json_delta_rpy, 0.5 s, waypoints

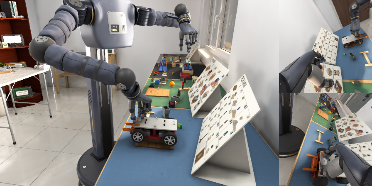R 477 -193 855, 0 0 -100, -25 97 0, 37, tips 14 21 124, 24 73 125, 7 73 125, -10 40 66, -22 39 59. L 430 200 1103, 1 0 -100, -87 50 0, 46, tips 15 -5 124, 15 -88 125, 6 -44 74, -10 -40 66, -22 -39 60. Base. Camera 996 -686 1216, -68 66 -33, 70 72 0

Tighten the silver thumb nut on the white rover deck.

{"right": {"position": {"x": 1.3, "y": 1.7, "z": -0.2}, "rotation": {"roll": 0.1, "pitch": 0.2, "yaw": 60.2}, "thumb": {"thumb_x": 0.1, "thumb_y": 0.4, "thumb_z": 0.0}, "index": {"index_x": 0.0, "index_y": 0.2, "index_z": 0.0}, "middle": {"middle_x": 0.0, "middle_y": 0.1, "middle_z": 0.0}, "ring": {"ring_x": 0.0, "ring_y": -0.4, "ring_z": -0.3}, "little": {"little_x": 0.4, "little_y": -0.2, "little_z": 0.0}}, "left": {"position": {"x": 0.1, "y": 0.3, "z": -0.2}, "rotation": {"roll": -0.1, "pitch": 0.0, "yaw": 0.0}, "thumb": {"thumb_x": -0.2, "thumb_y": 0.7, "thumb_z": 0.0}, "middle": {"middle_x": 0.0, "middle_y": 0.0, "middle_z": -0.6}, "ring": {"ring_x": 0.0, "ring_y": 0.1, "ring_z": 0.0}, "little": {"little_x": 0.2, "little_y": -0.5, "little_z": -0.2}}}
